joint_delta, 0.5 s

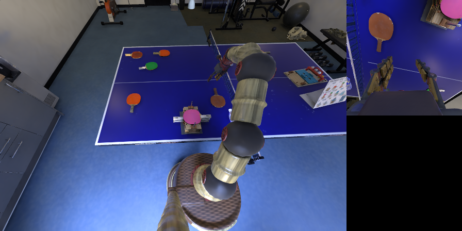R joints 18 33 21 65 13 48 135, 783 -190 334, 25 10 -96, -32 95 1, 68. Torso joints 324. Base. Head -3 60. Camera 48 185 1038, 49 -2 -87, -5 -100 0

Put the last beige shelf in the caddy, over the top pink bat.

R494526488471483478604500
